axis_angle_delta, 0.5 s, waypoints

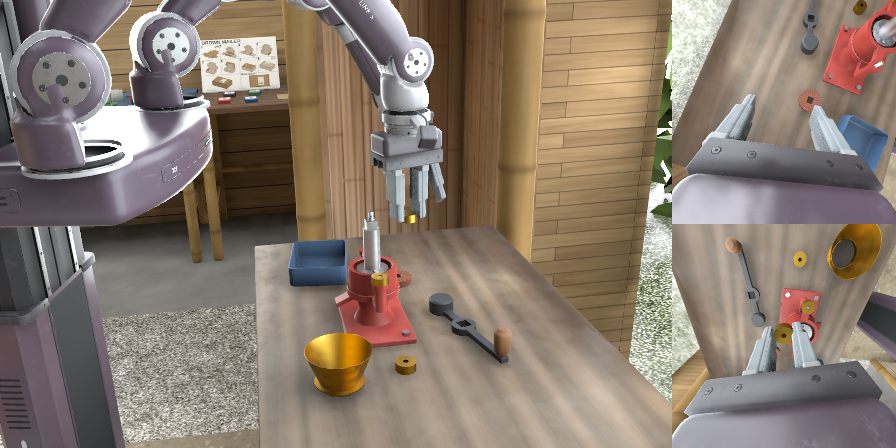R 470 4 217, 1 0 -100, -88 -48 -1, 26. L 498 285 144, 23 -52 -82, -92 -39 -1, 76. Base. Camera 453 -956 552, -9 93 -35, 100 8 -5

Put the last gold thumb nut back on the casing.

right position: -6.6 10.3 1.7; rotation: 0.00 0.01 1.00 51.0; gripper: 1.3
left position: 0.0 0.0 0.0
base: 0.0 0.0 0.0
